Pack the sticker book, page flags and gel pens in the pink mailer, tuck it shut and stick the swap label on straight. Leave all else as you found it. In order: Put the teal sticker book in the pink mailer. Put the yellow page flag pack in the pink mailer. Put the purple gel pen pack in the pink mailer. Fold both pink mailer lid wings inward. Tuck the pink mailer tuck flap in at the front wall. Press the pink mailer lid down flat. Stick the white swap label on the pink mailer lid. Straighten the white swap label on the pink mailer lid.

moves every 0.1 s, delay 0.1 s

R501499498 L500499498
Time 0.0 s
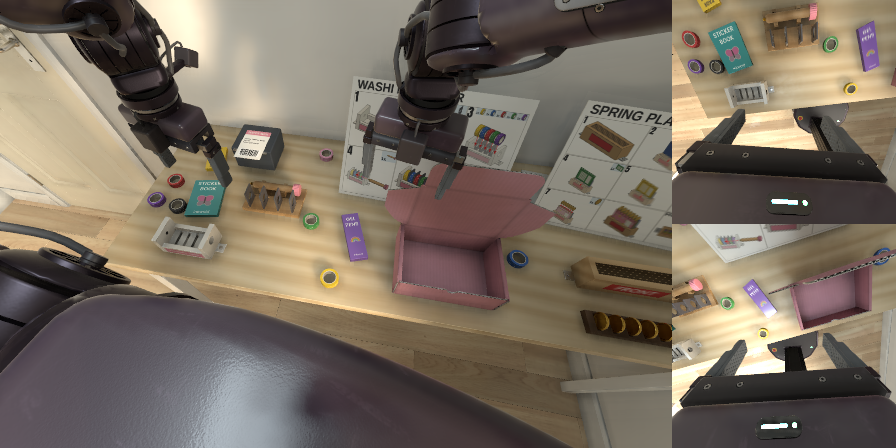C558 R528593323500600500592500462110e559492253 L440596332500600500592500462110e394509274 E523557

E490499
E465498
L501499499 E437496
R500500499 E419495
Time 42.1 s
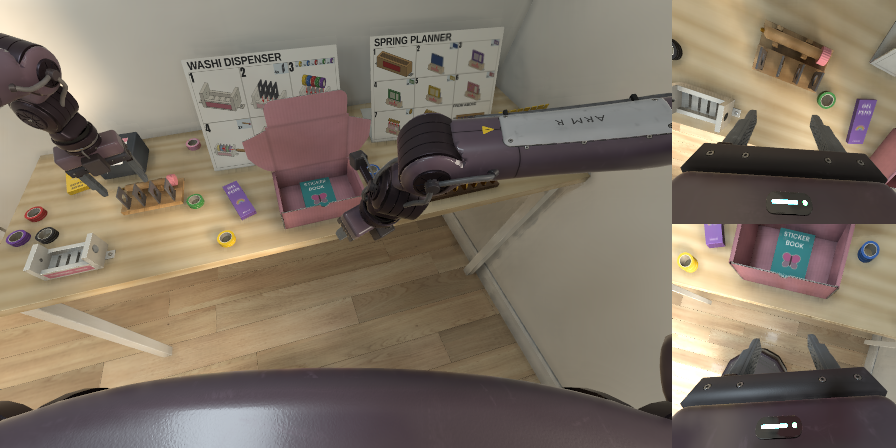C557 R511630328478591534583500556067e596541296 L377630357497600506586499551077e388544280 E500556

hold
hold
B501502500
B504509500
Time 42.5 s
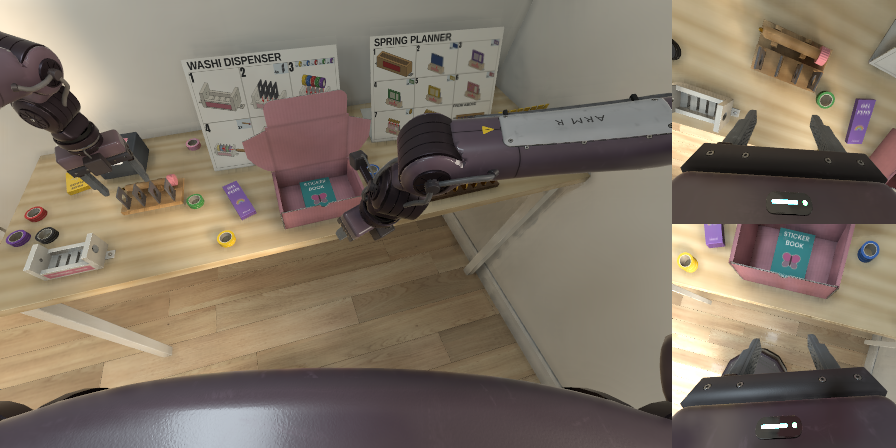C557 R510630328478591534583500556067e596541296 L377630357497600506586499551077e388544281 E500556

B508518500
B512528500
B516536500
B520543500
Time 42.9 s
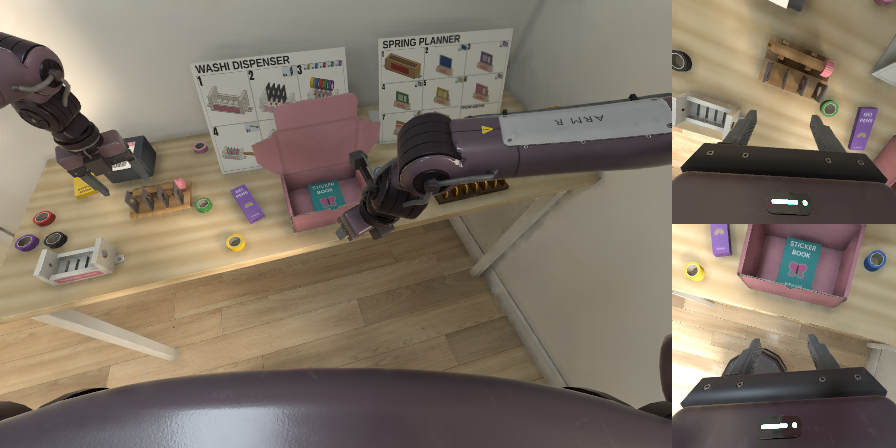C557 R510630329477591534583500556067e596541295 L377629358496600506586500551077e389544280 E500556

B522549500
B524553500
B525555500
B525555501
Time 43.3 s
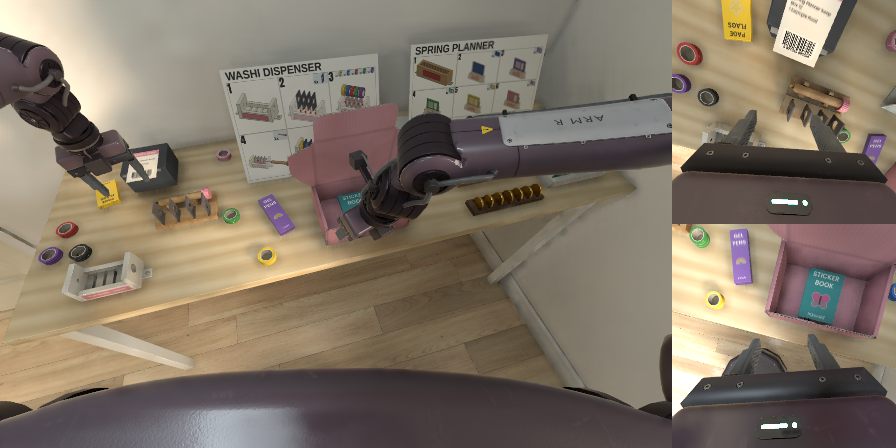C557 R510630329477591534583500556067e598541294 L377630358497600506586499551077e391544279 E500556

B524555501
B523552500
B521548500
B519542500
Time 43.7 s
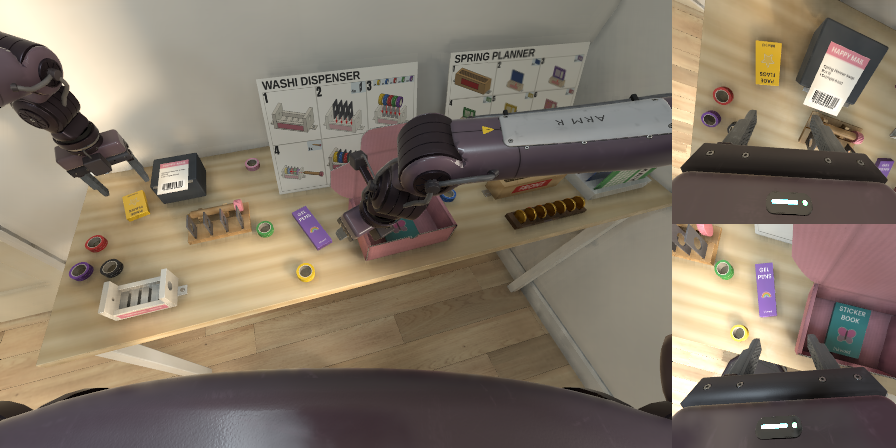C557 R511630328478592534583500556067e599541294 L378630357497600506586499551077e391544279 E500556

B516535500
B512527500
B508518500
B504508500
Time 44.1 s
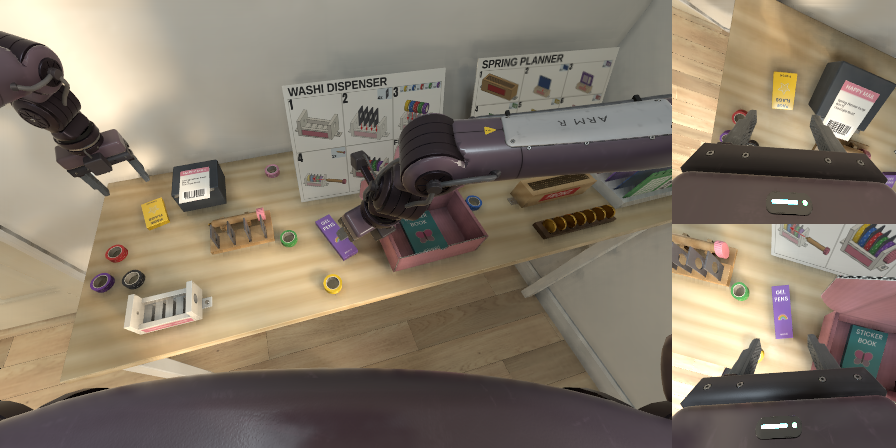C557 R511630328478592534583500556067e598541294 L378630357497600506586499551077e390544279 E500556

hold
hold
hold
hold
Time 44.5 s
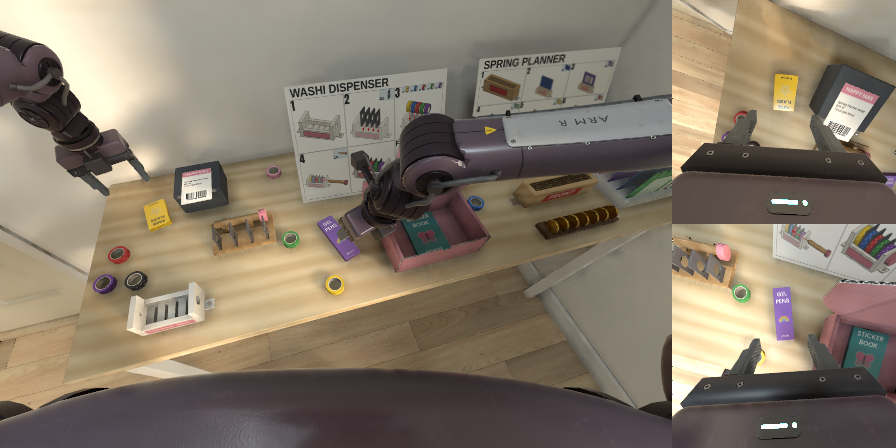C557 R511630328477591534583500556067e596541296 L377629357497600507586499551077e387544280 E500556

hold
hold
hold
hold
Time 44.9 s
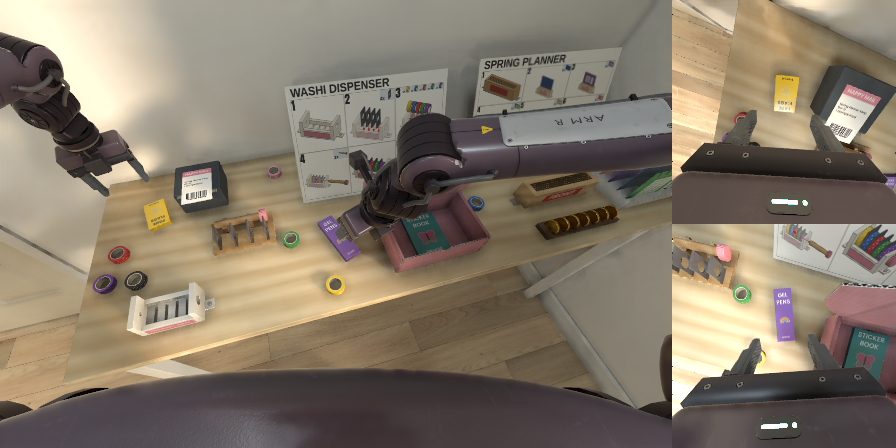C557 R511630328478592534583500556067e596541296 L377630357497600506586499551077e388544280 E500556

R500510503 L503509499
R496522509 L504522501
R492535514 L502536503500500501500
R490542517e482524512 L500544503
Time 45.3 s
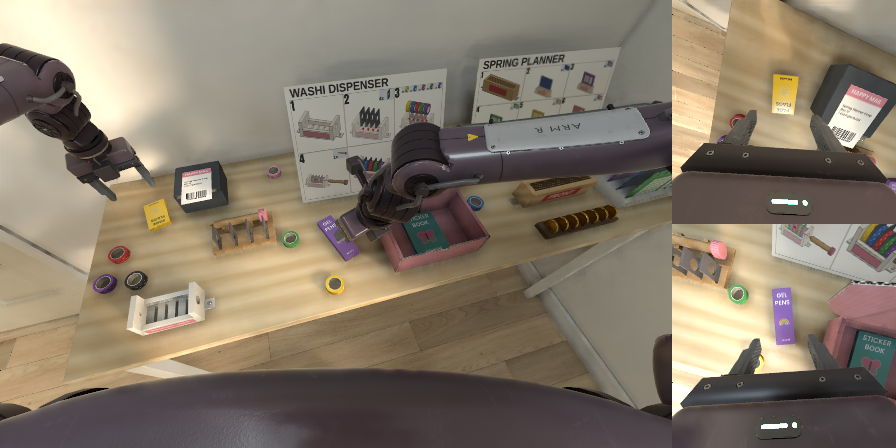C557 R509637332478591534583500556067e594544298 L378636358497600506586500551077e389546282 E500556

R491538514e482519510 L500539501
R494526509 L501526500
R498512503501500501500 L502512499
R501503499
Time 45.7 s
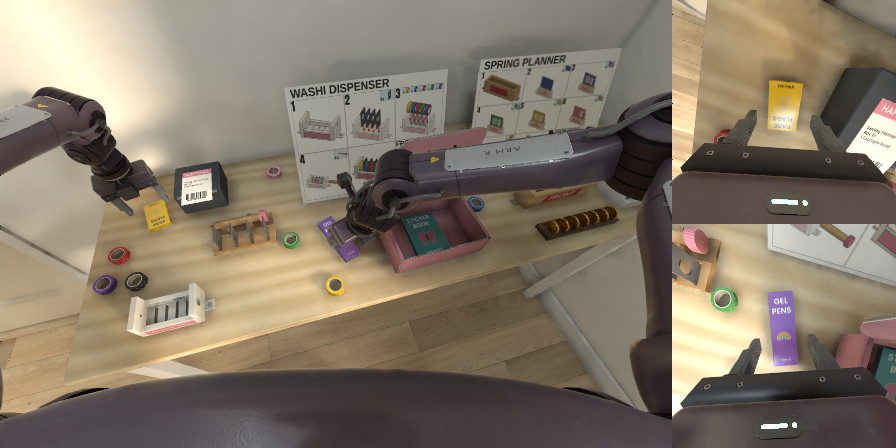C557 R506652337478592533583500556067e587553301 L378653359496600506586500551077e392554285 E500556

R501499499 L501498498
hold
hold
hold
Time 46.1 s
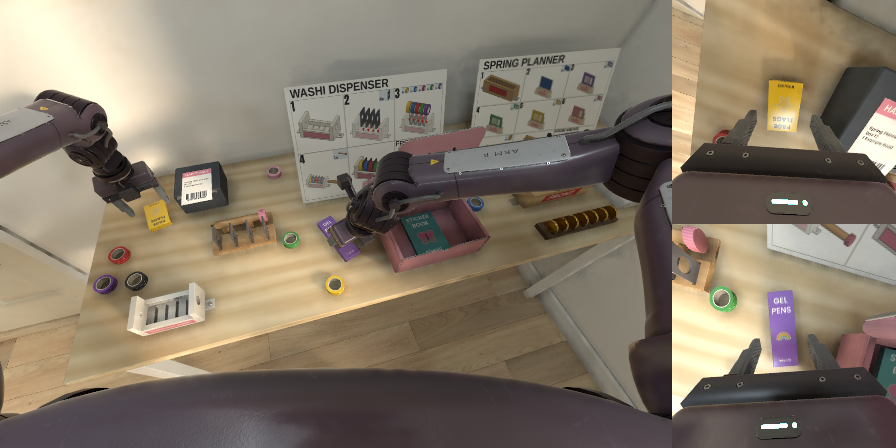C557 R505652337477591534583500556067e587554301 L377653359496600506586500551077e392555286 E500556

R499507500 L501506499
R498514501 L501514498
R498516502 L500517498
R499515502 L500515499
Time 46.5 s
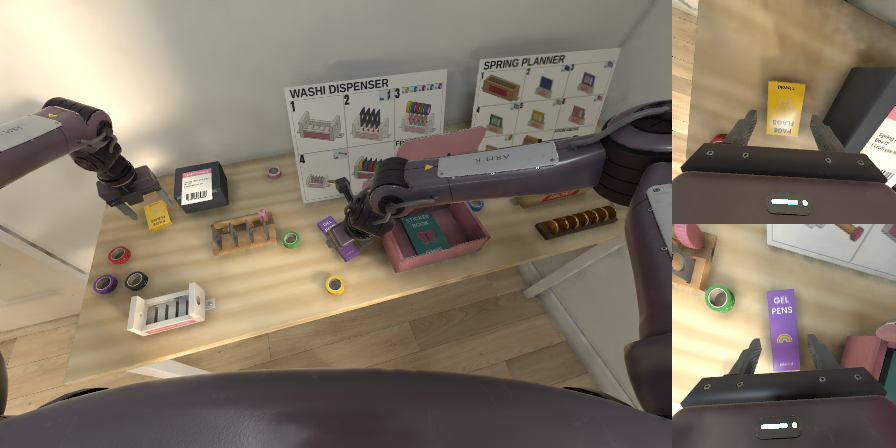C557 R504656338477591534583500556067e586556302 L377657359496600506586500551077e393557286 E500556

R500514500 L501513499
R500511499500500500469 L501510498500500500469
R500507499 L501506498
hold
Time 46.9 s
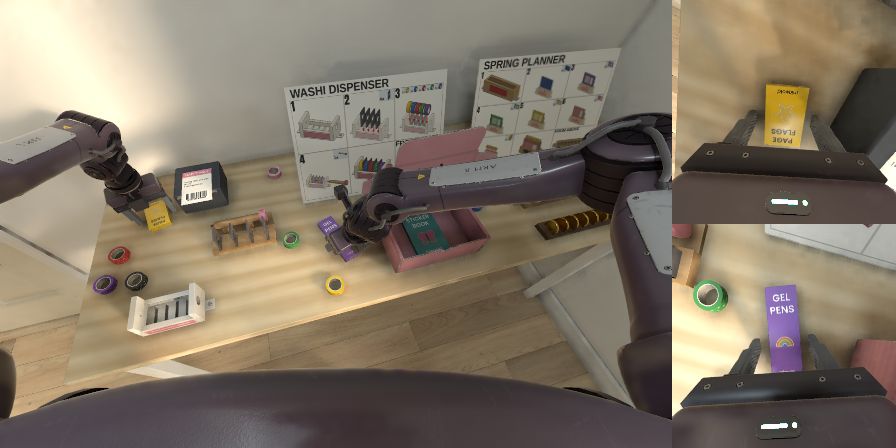C557 R504662338477591534583500556067e584560302 L377663359496600506586500551077e395561288 E500556

hold
L501499498
hold
hold
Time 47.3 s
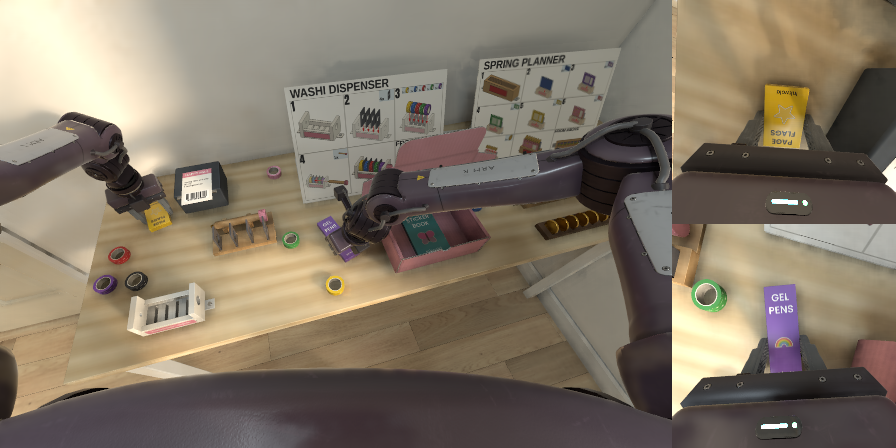C557 R504663338477591534583500556044e584560302 L377664359496600506586500551054e395562288 E500556

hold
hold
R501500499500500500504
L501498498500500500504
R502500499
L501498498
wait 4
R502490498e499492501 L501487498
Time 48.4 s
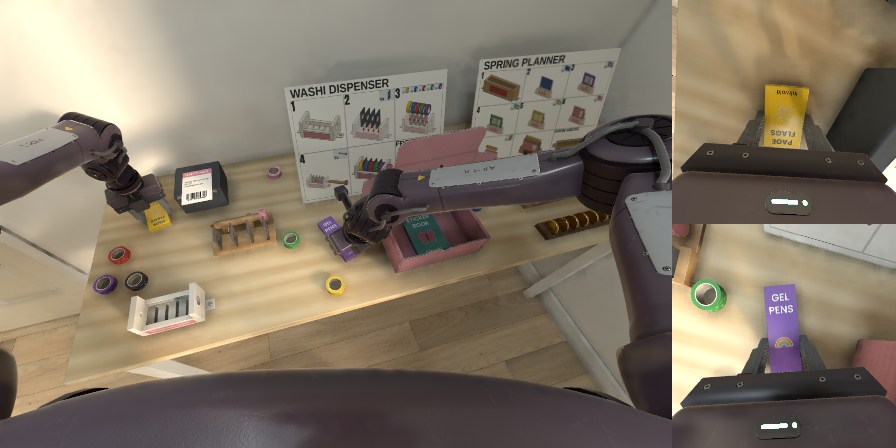C557 R504663338477591534583500556043e584560302 L377664359497600506586500551054e395562288 E500556

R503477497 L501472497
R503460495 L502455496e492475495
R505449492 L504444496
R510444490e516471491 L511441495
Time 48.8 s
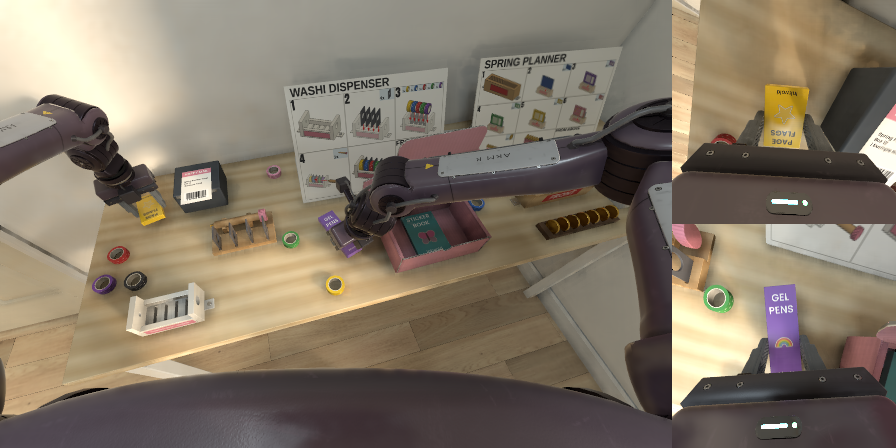C557 R505652337477591534583500556043e587554301 L377652359496600506586500551055e392554285 E500556

R515447488500498500500e520472487 L522445493500501500500
R527457483500490500500e535478476 L539459490500506500500
R539470477500481500500e550487463 L553475487499512500500
R547481473500477500500e554496453 L560485485499513500500e501489499
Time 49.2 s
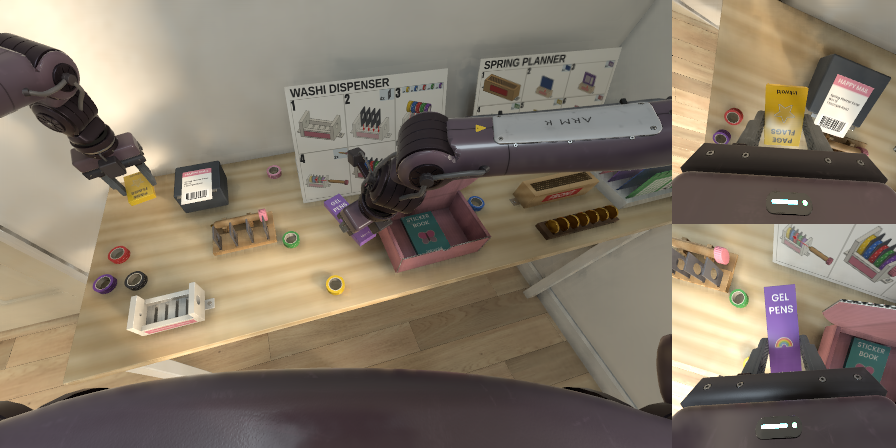C557 R512630332475591532579499561043e599542294 L387629356497600507588499547054e387544279 E500556

R552489473499476500500e551503447 L563489485500512500500e505487503
R553493477499474500500e544508444 L562491485500511500500e508489507
R554494483500473500500e534510446 L561492485500511500500e511492511
R556495490500474500500 L560492485500511499500e516488514
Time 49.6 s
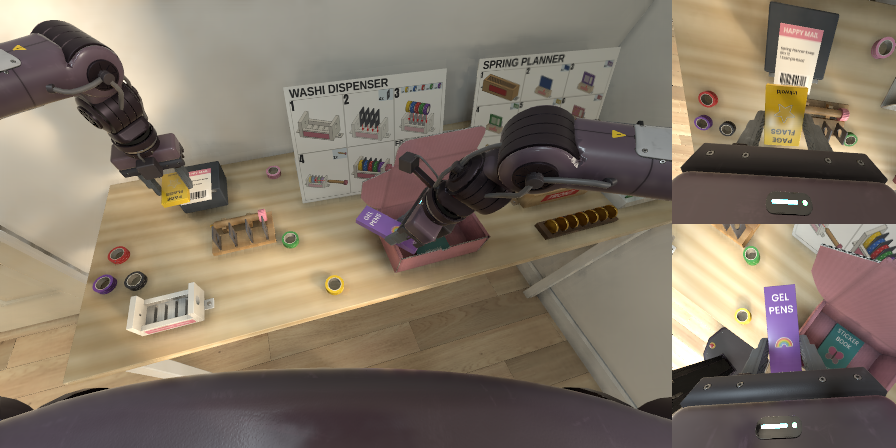C557 R533625322465591521551500586043e620543271 L413624350497600507596500530054e387538279 E500556

R557496497500477500500 L560491485499511499500e520485516
R556498504500478500500 L560491486500511499500e522487517
R553500508500479500500 L561492485500511500500
R541500509500483499500 L560491486500511500500
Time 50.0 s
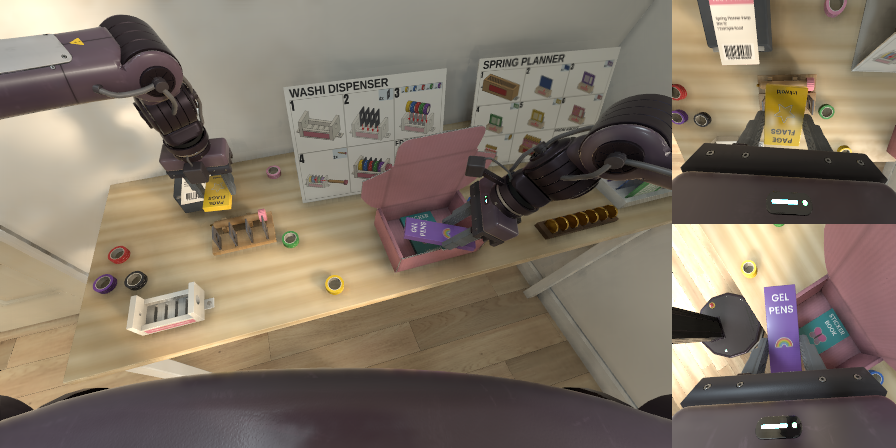C557 R558623320459591507517500599043e628547254 L440621344499600508599500513054e394533285 E500556

R528500507500489499500 L560491486500511499500
R514499503500494499500 L560491485500511499500e536488519
L559491484500511499500e542481516
L559491484500511500500e544485515
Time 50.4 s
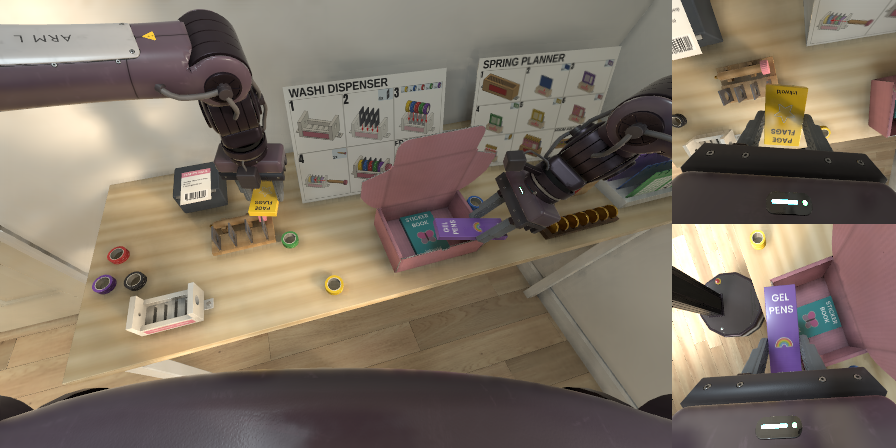C557 R571623323459591499499500600043e628546254 L467617338500600508600500496054e408529293 E500556

L559491485500511500500e545492515
L558491486500511499500e545495512
L554492487500510499500e544497509
L543493489500508499500e537499506
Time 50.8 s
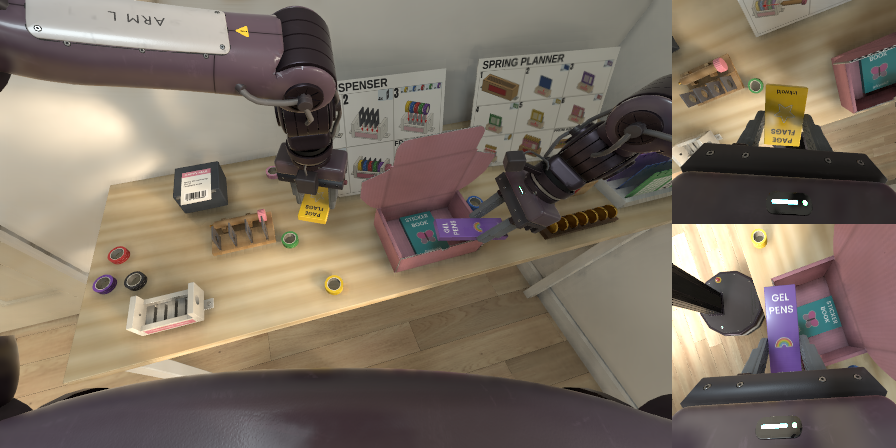C557 R571623323459591499498500600043e627546255 L494613332501600507598501479054e427523299 E500556

L530495491500506499500e527499503
L514497494
hold
hold
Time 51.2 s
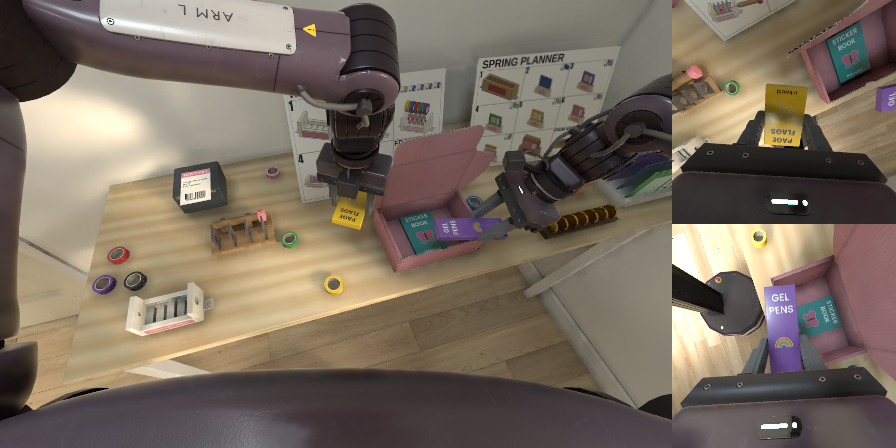C557 R571623323459591499499500600043e627546255 L508611328502600507595500470054e438522300 E500556

hold
hold
L500500499
hold
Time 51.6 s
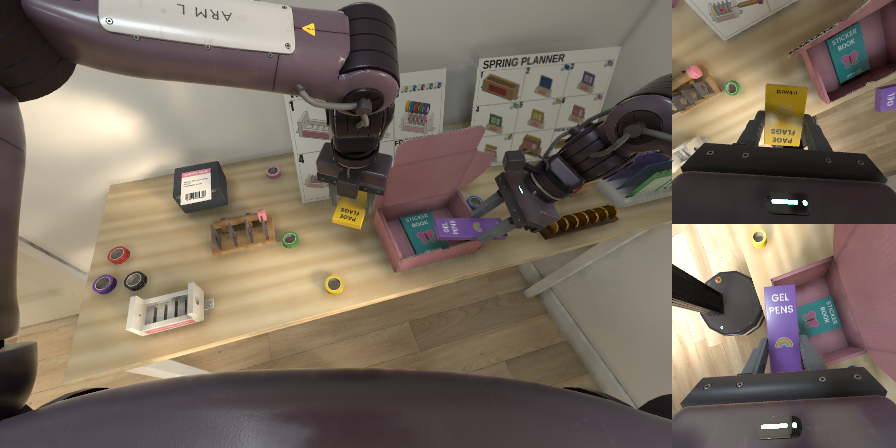C557 R571623323459591499498500600043e627546255 L508611329503600507596500470054e438523300 E500556

hold
R498498499
hold
hold
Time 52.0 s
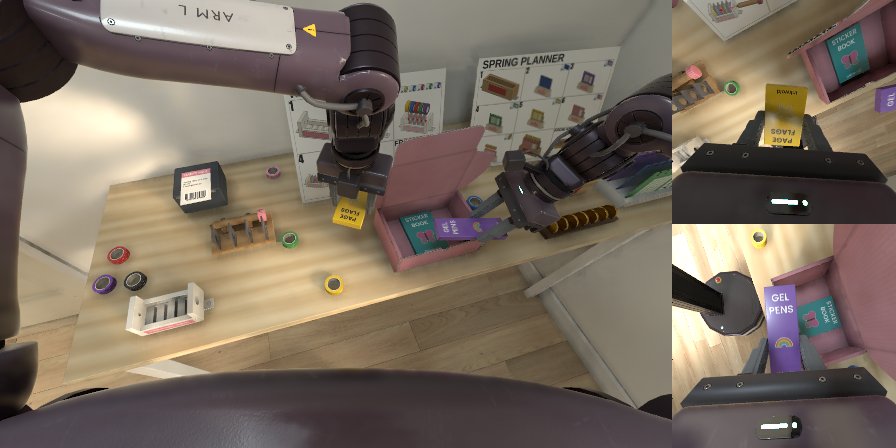C557 R571623323459591499499500600043e627546255 L508612329502600507596500470054e438523300 E500556

hold
B500498501
B499493503
B497485507
B496476511
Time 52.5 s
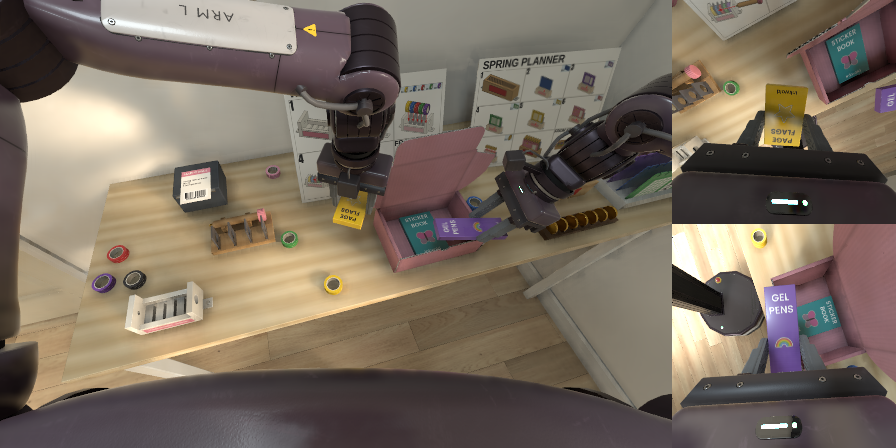C557 R571623323460591499499500600043e628546255 L509612329503600507596499470054e439523301 E500556

R502500498 B495469514
B494462516
B493457518
B492452521
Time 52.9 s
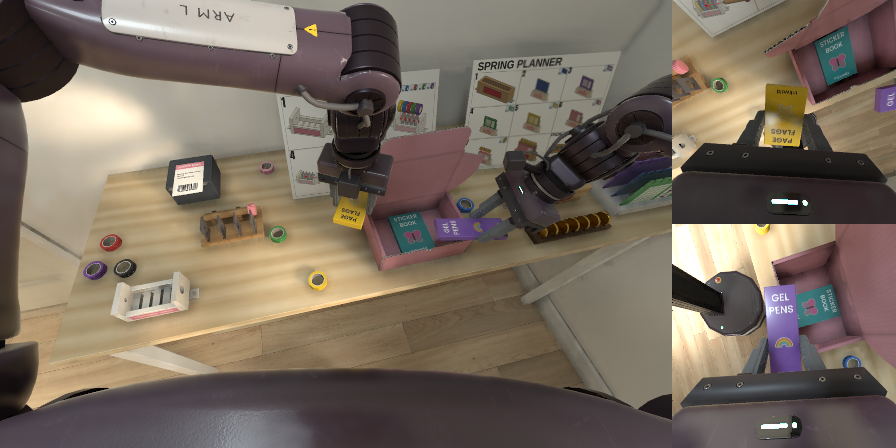C557 R571623323459591499499500600043e626546254 L509611329503600507596500470054e437523301 E500556

L499499499 B492449523
B492446524
B492445524
B491444525
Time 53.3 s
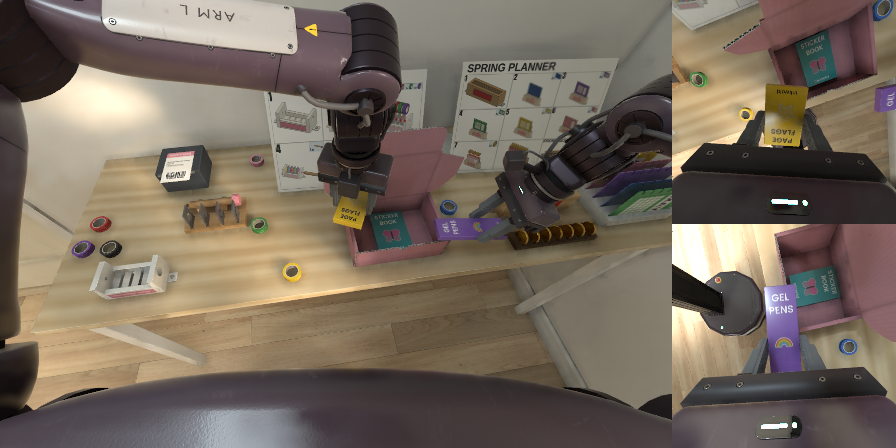C557 R571623323459591499499500600043e625546255 L509611329502600507596500470054e437523302 E500556

B491446524
B492448523
B493452521
L498500499500500500500 B493456520
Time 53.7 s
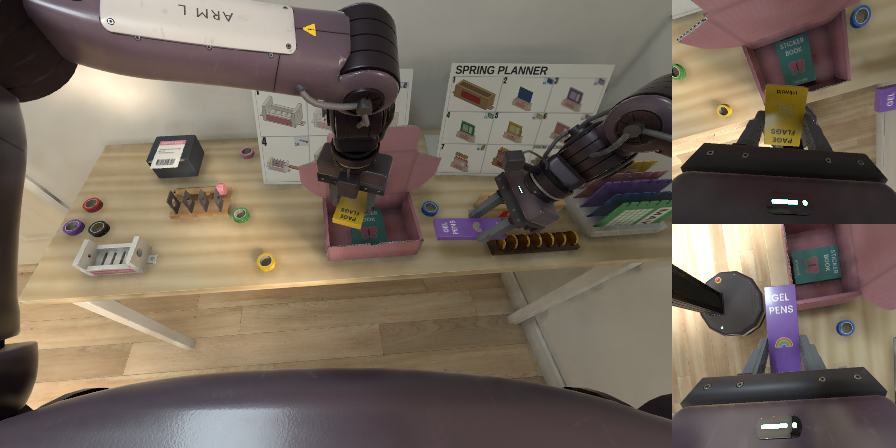C557 R570623323459591499499500600043e624546255 L508611329502600507596500470054e436523302 E500556

L498500499 B493461517
B495468514
B496475511
B497483508
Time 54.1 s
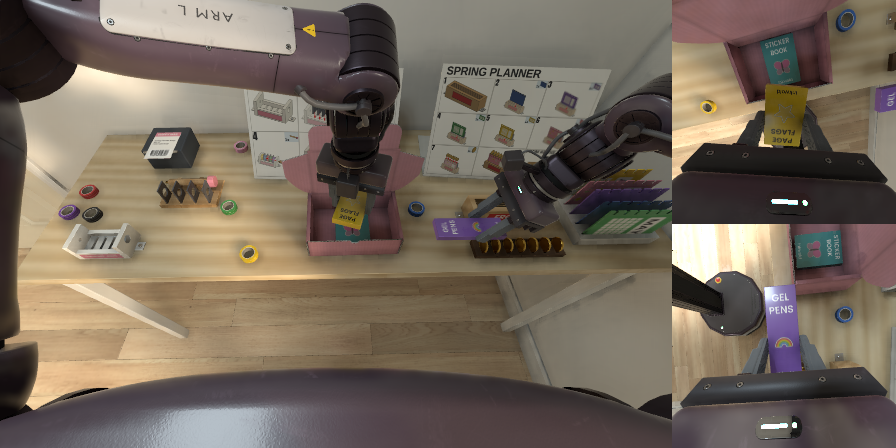C557 R570623323459591499499500600043e625546255 L508611329502600507596500470054e436523301 E500556

L497499500 B498491504
hold
hold
hold
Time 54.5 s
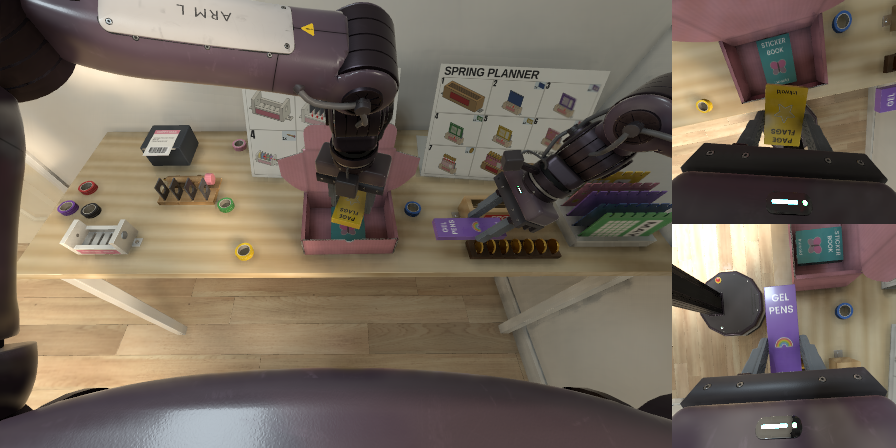C557 R570623323459591499499500600043e627546255 L508611329502600507596500470054e438523300 E500556

hold
hold
L500509507500497500500
L499520517500494500500
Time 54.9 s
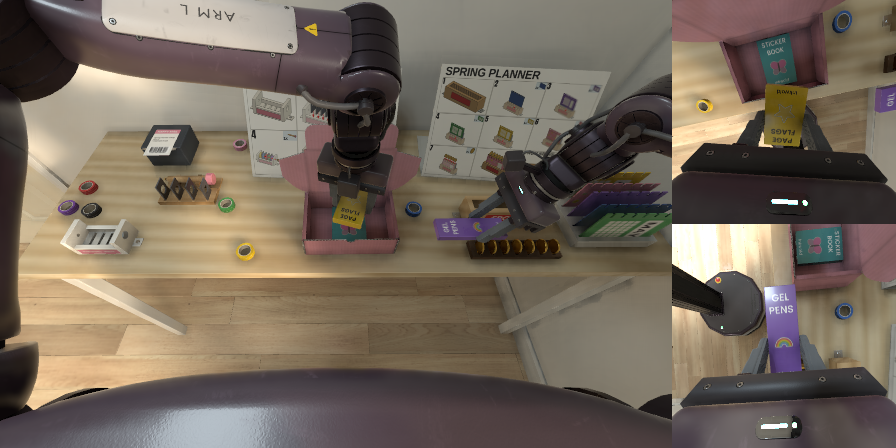C557 R571623323459591499499500600043e627546255 L509612329502600507596500471054e439523300 E500556

L499532528500491500500
L499541536500488500500
L500547538501486500500
L500549536501486500500
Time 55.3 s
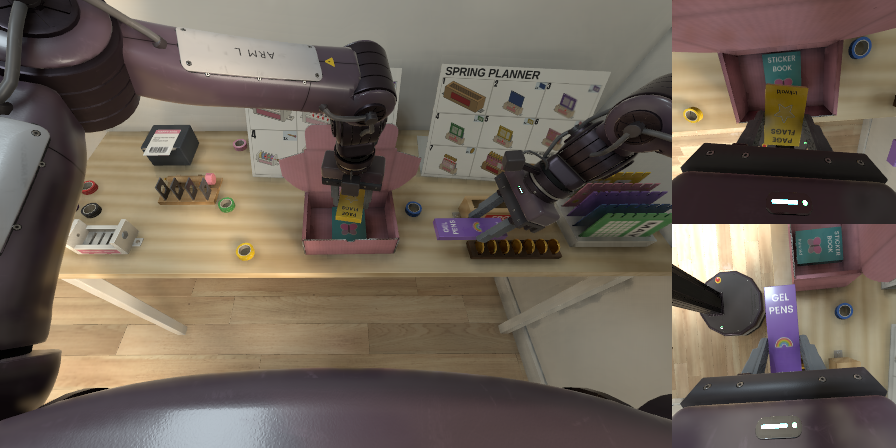C557 R571623323459591499499500600043e627546255 L509628343501600506599500486054e445532304 E500556

L500551524501489500500
L499551510501493499500e513545503
L498541502501496499500e506539503
L498529499
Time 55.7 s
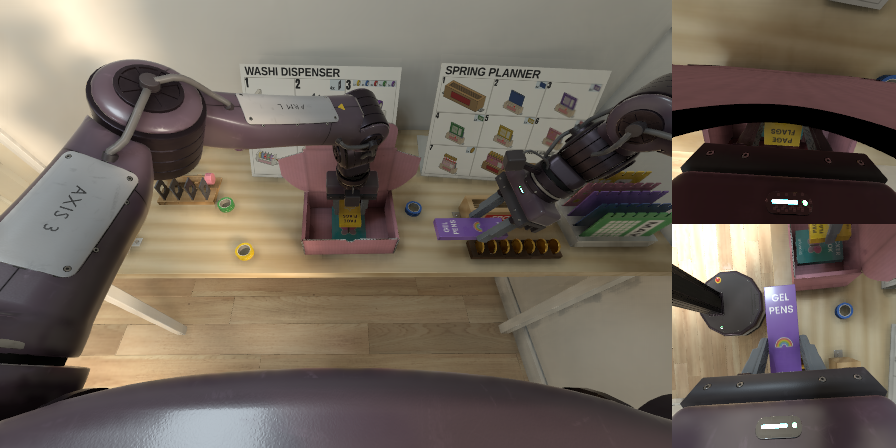C557 R571623323459591499499500600043e627546255 L509650352500600506600500501054e453549307 E500556

L499520498501500500500
L499516498501500500517
L499508499
L499503499
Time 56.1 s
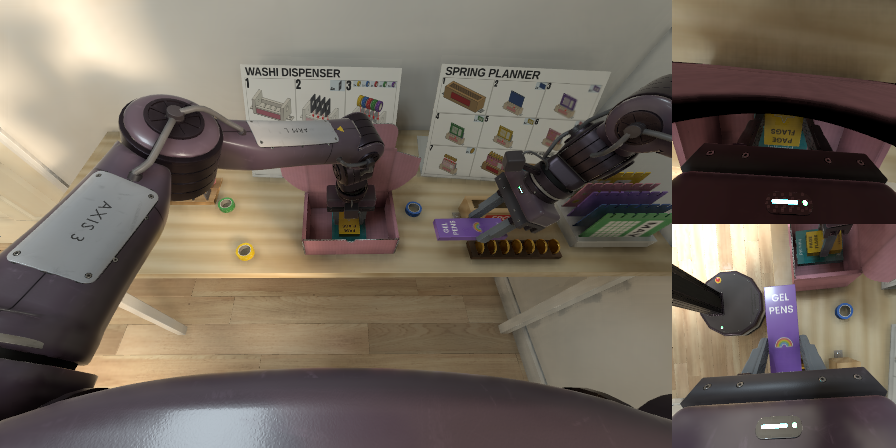C557 R571623323459591499499500600043e627546255 L509659352500600507600500502054e454558307 E500556

hold
hold
hold
hold
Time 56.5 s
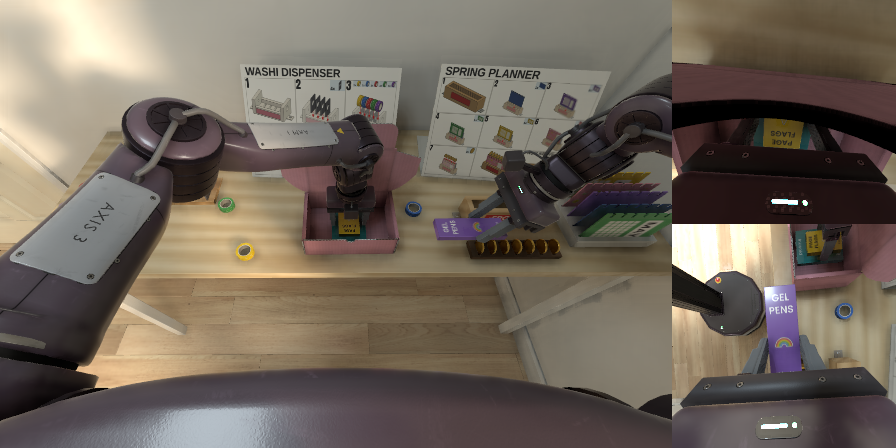C557 R571623323459591499499500600043e627546255 L509660352500600507600500502071e454559306 E500556

hold
hold
hold
hold
hold
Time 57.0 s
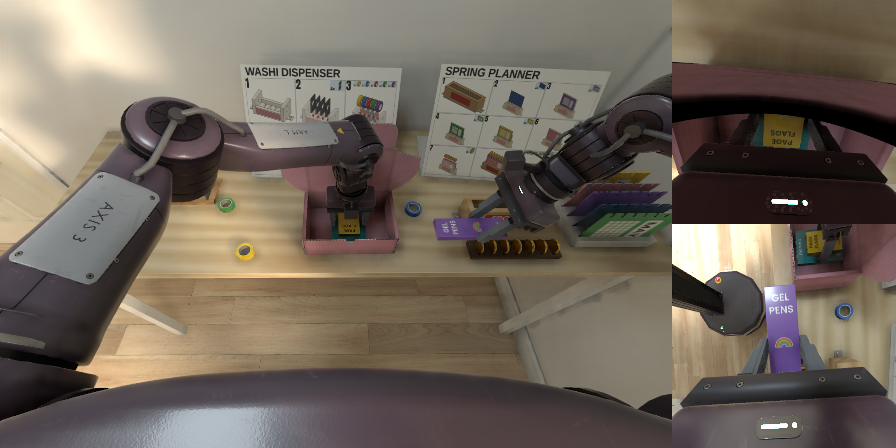C557 R571623323459591499499500600043e627546255 L509660352500600507600500502071e454559306 E500556

L498499499
L497499499
hold
L498500499
hold
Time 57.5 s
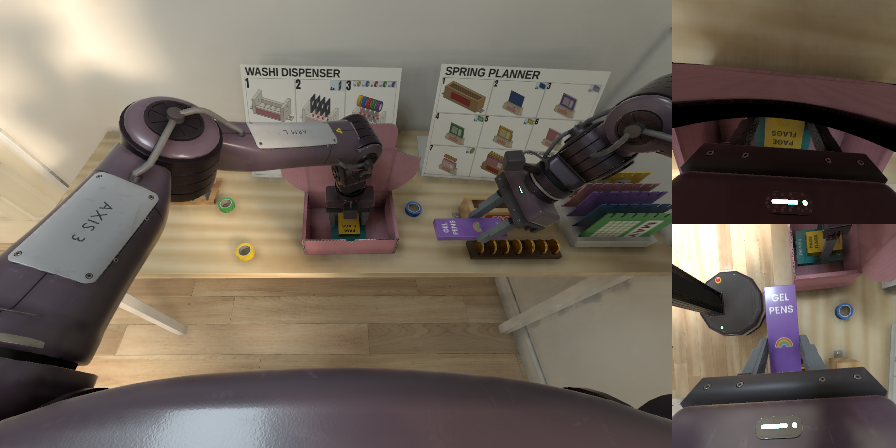C557 R571623323459591499499500600043e627546255 L508660352500600507600500502071e454558307 E500556

hold
L499487498
L499473497500501500500
L499458495500507500500
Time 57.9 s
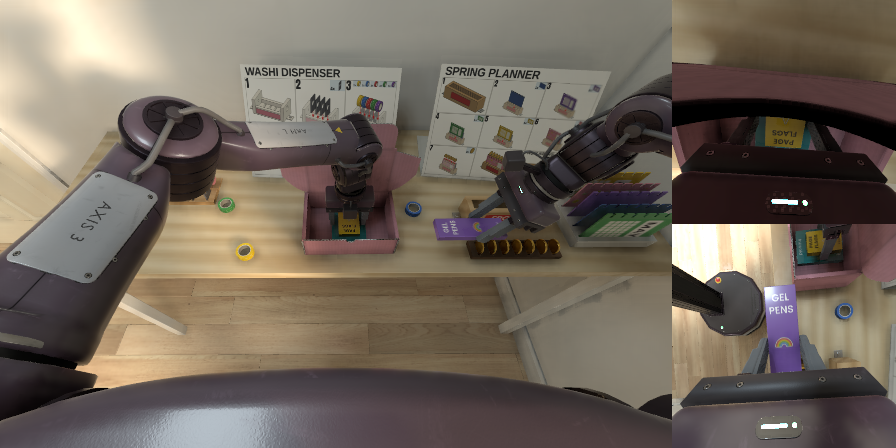C557 R571623323459591499499500600043e627546255 L508658352500600507600500502071e453557307 E500556

L497448491500513500460e488467500
L491447487500516500500e482463498
L486454486499518500500
L487471489499523500500
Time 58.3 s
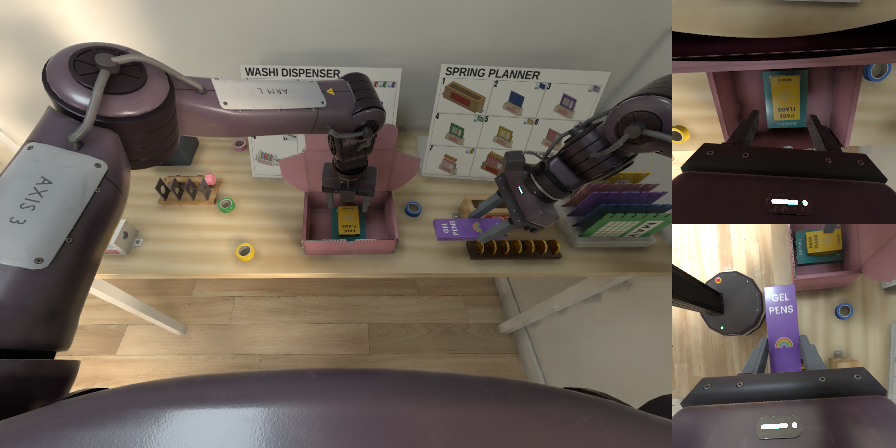C557 R571623323459591499499500600043e627546255 L507637349501600508599500485071e446544307 E500556

L490487493500528501500
L491495495500531501500
L491495495500532500500e493489497
L488494494501531500500e490487496
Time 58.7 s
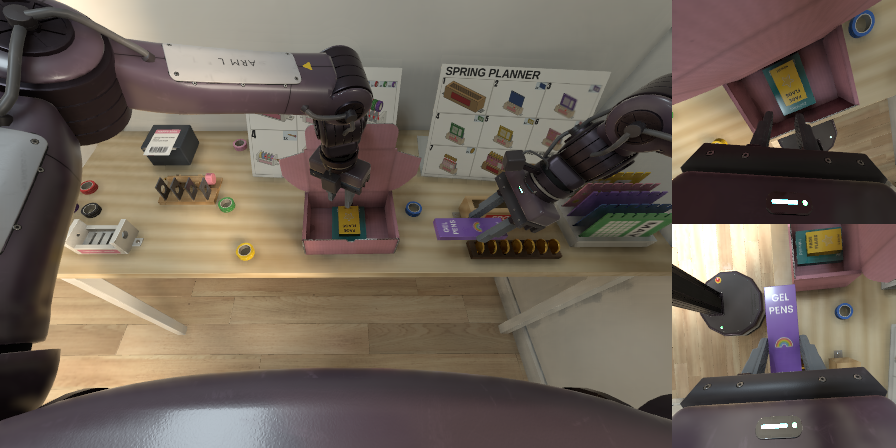C557 R571623323459591499499500600043e627546255 L502629346503600507585501447031e439536305 E500556

L486494493501531500500e488488495
L485495492501531500500
L485495492501531500500
L485494492502531500500
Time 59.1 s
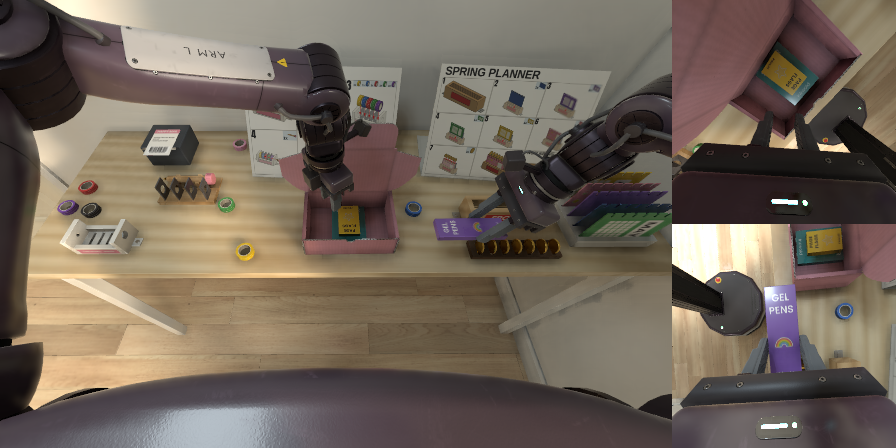C557 R571623323459591499499500600043e627546255 L497627343506600506550502413031e433530303 E500556

R497499500 L485494493502531500500
R488500502 L484495493502531500500e489488493
R477500505 L484495493502531500500e489487492
R463501511 L485494493502531499500e489489492
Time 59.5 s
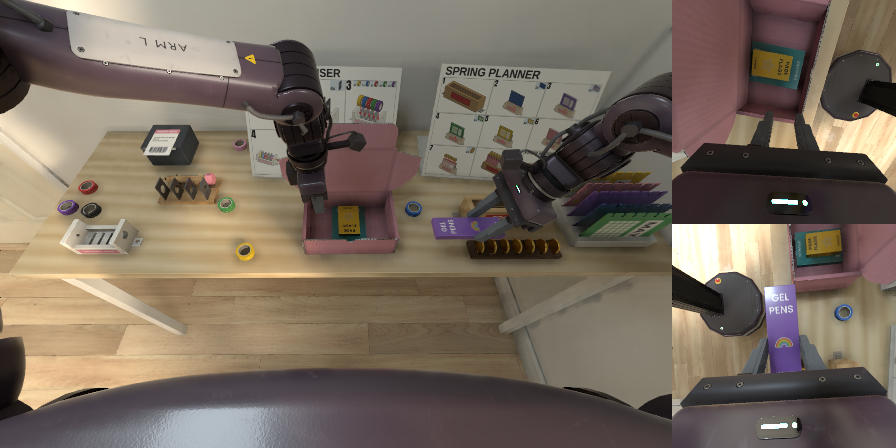C557 R569623324459591499499500600043e627546257 L491625340509600505504505400031e426525299 E500556

R452502515 L485495492503531499500
R446503516 L484495493503531500500
R444502517 L484495493503531500500
R444502517e469495541 L486494492503531499500e485498493
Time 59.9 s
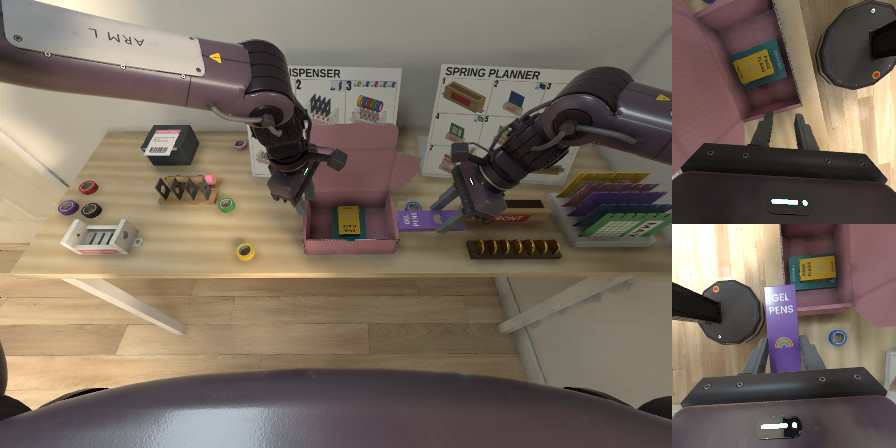C557 R550625330460592499498501600043e620543271 L484623337511599504457509410031e420521295 E500556

R443502516e465496540 L486494491504531499500e484500492
R445502516e463499537 L485494493504531499500e484501492
R449502515 L484494493504531500500e484503493
R460501512 L485495492504531500500e484505494
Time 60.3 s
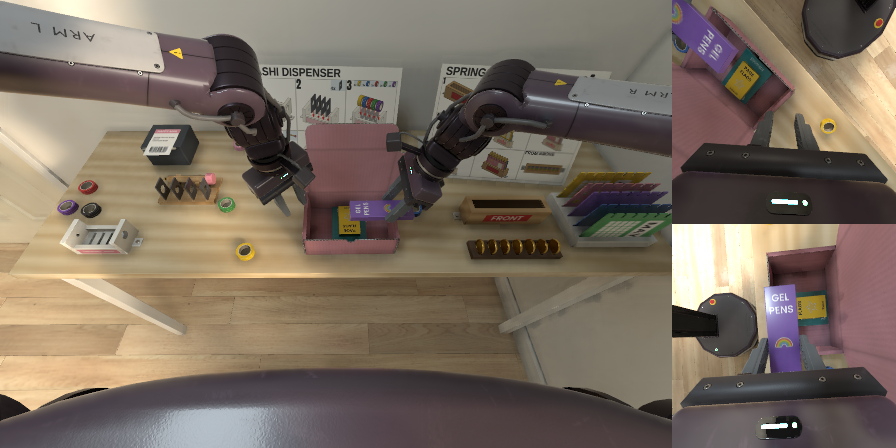C557 R525626338460591499498501600043e606541288 L478620335515599504421514441031e413519291 E500556

R472500508 L486495492504531499500e483505493
R487499504 L486494492504531499500e484503491
R497499500 L486494492505531499500e484505491
L487494492505531499500e485504491
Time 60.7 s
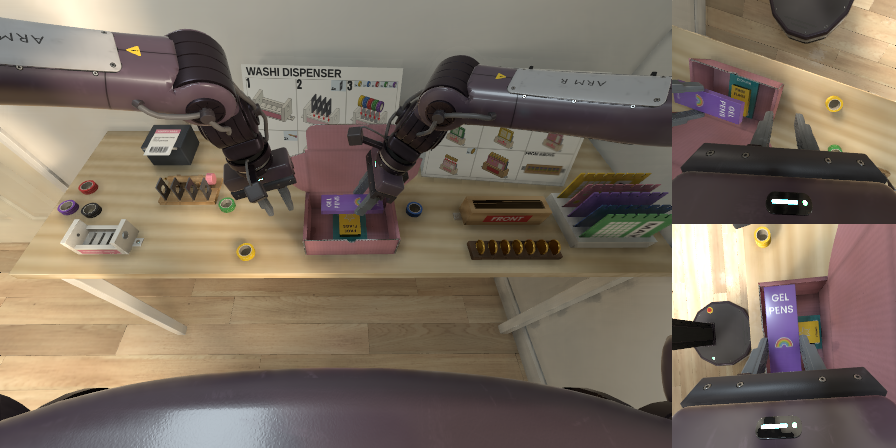C557 R512627342460591499498500600043e596541295 L472618331517598503403517485031e405521286 E500556

L487495493505530499500e485505491
L486495493506530499500e486507491
L485495493506531499500e487505490
L486494492506531499500e486507490
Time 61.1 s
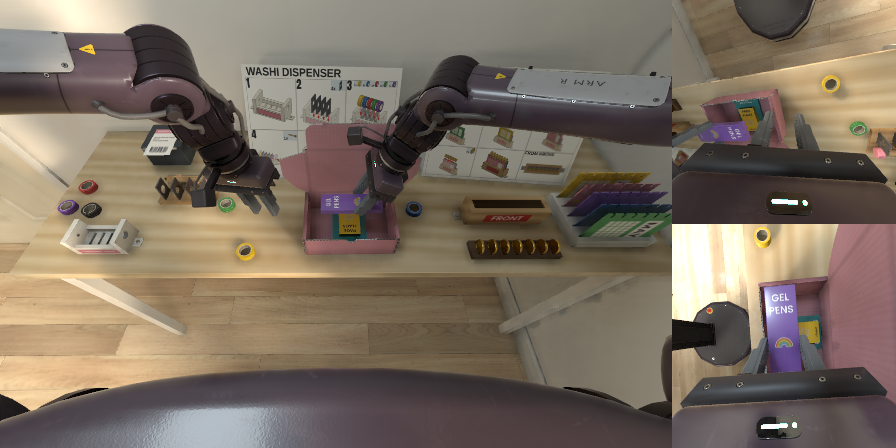C557 R512627342459591499499500600043e596542295 L466616329520598502407518532031e397523281 E500556

L486494492506531499500e488507491
L486495492506531499500e489504490
L486495493506531499500e488507490
L486495493507530499500e489508490
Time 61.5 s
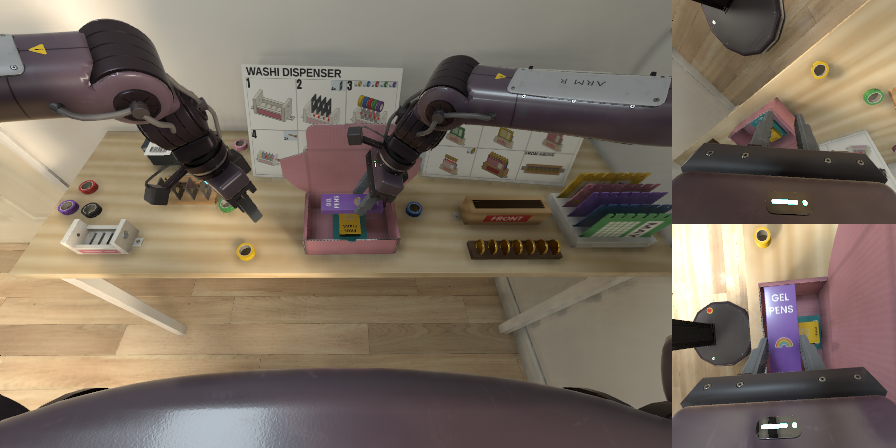C557 R512627342459591499499500600043e596542295 L459614326522597501433514573031e390525276 E500556

L486495493507530499500e490505489
L487494492507530499500e490508490
L488494493506528499500e491509492
L490496494505522499500e494504493
